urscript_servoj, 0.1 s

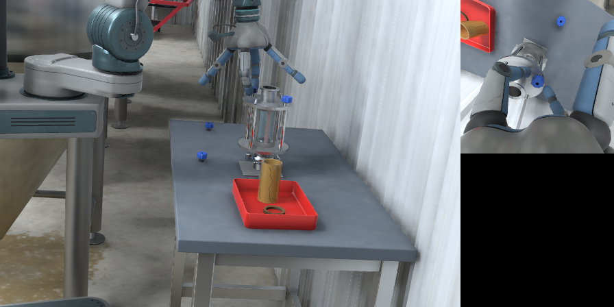R joints 43 -60 6 118 12 49 -48, 528 -64 207, 14 -10 -99, 58 82 0, 39, tips 0 -29 157, 124 0 138, 0 29 157, -124 0 138. Torso joints 585. Camera -151 -1603 577, 36 88 -31, 93 -35 10
servoj([0.7542, -1.0436, 0.1030, 2.0622, 0.2086, 0.8590, -0.8315])
rq_move(192)
set_thumb([0.000, -0.029, 0.157])
set_index([0.124, 0.000, 0.138])
set_middle([0.000, 0.029, 0.157])
set_ring([-0.124, 0.000, 0.138])
set_torso([0.585])

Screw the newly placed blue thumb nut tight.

servoj([0.7543, -1.0429, 0.1038, 2.0612, 0.2072, 0.8592, -0.8310])
rq_move(196)
set_thumb([0.000, -0.027, 0.157])
set_middle([0.000, 0.027, 0.157])
